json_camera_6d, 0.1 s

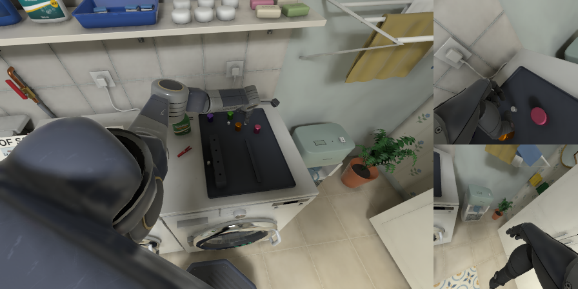R 462 296 299, 0 62 79, 63 -61 48, 96, tips 15 -12 123, 21 106 124, 4 106 125, -13 107 122, -28 104 102. L 140 -125 893, 0 62 79, -9 78 -61, 13, tips 17 -27 107, 18 -67 108, 6 -43 74, -10 -40 66, -21 -39 60. Base. Head 39 52. Camera 674, 0 -62 -79
{"right": {"position": [0.462, 0.296, 0.299], "rotation": [-0.777, -0.496, 0.388, 0.630, -0.611, 0.479], "gripper": 0.096, "thumb": [0.015, -0.012, 0.123], "index": [0.021, 0.106, 0.124], "middle": [0.004, 0.106, 0.125], "ring": [-0.013, 0.107, 0.122], "little": [-0.028, 0.104, 0.102]}, "left": {"position": [0.140, -0.125, 0.893], "rotation": [0.996, 0.073, -0.058, -0.093, 0.785, -0.613], "gripper": 0.013, "thumb": [0.017, -0.027, 0.107], "index": [0.018, -0.067, 0.108], "middle": [0.006, -0.043, 0.074], "ring": [-0.010, -0.040, 0.066], "little": [-0.021, -0.039, 0.060]}, "base": [0.000, 0.000, 0.000], "head": [0.681, 0.906]}

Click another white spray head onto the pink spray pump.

{"right": {"position": [0.462, 0.296, 0.299], "rotation": [-0.777, -0.496, 0.388, 0.630, -0.611, 0.479], "gripper": 0.096, "thumb": [0.015, -0.012, 0.123], "index": [0.021, 0.106, 0.124], "middle": [0.004, 0.106, 0.125], "ring": [-0.013, 0.107, 0.122], "little": [-0.028, 0.104, 0.102]}, "left": {"position": [0.139, -0.121, 0.899], "rotation": [0.996, 0.073, -0.057, -0.093, 0.784, -0.613], "gripper": 0.013, "thumb": [0.017, -0.026, 0.106], "index": [0.017, -0.067, 0.107], "middle": [0.006, -0.043, 0.074], "ring": [-0.010, -0.040, 0.066], "little": [-0.021, -0.039, 0.060]}, "base": [0.000, 0.000, 0.000], "head": [0.681, 0.906]}
